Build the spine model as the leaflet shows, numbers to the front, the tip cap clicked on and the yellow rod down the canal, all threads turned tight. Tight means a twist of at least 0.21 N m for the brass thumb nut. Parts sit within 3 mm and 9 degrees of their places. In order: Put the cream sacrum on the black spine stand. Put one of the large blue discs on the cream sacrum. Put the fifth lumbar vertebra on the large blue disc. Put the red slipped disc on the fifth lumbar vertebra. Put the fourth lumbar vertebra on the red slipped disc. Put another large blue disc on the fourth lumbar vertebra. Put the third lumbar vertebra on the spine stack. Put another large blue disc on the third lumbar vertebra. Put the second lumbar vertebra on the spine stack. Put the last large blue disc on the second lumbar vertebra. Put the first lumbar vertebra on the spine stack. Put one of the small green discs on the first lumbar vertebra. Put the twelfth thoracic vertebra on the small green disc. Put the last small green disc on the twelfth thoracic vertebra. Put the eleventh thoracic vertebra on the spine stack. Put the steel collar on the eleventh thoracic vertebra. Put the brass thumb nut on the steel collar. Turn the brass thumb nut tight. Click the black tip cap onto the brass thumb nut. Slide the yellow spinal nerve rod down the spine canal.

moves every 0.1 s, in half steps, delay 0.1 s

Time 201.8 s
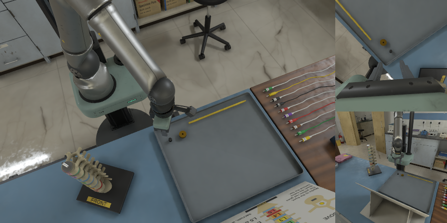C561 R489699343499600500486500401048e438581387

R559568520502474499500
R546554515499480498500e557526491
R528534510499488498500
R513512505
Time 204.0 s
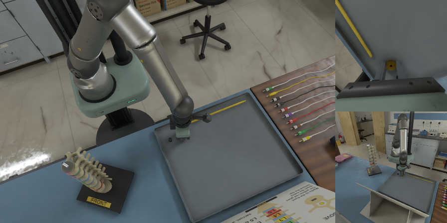C561 R500725347500600500502500400027e458592380

R500484500500500500490
R499454498500500500490
R494428492
R489414481
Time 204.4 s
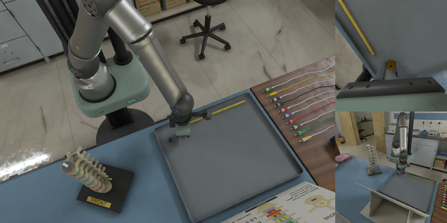C561 R499716346500600500502500400027e452588382

R484420472501492497500
R481438469502478492500
R478442460501470487500
R470432448503468486500
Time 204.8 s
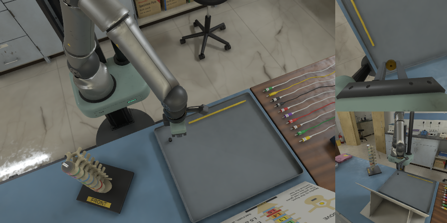C561 R495700339506600501516500401027e439583383

R462424441504468488500
R462422436504470488500
R459422439504470488500
R454424442505472489500
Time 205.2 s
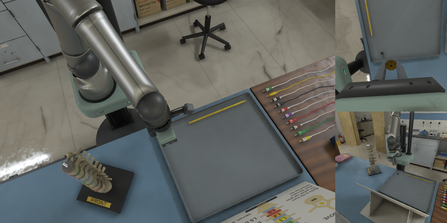C561 R486683326515599506539500408027e428580383

R448428448503472493500
R445436458502468499500
R439440464498464504500
R433442466494464506500
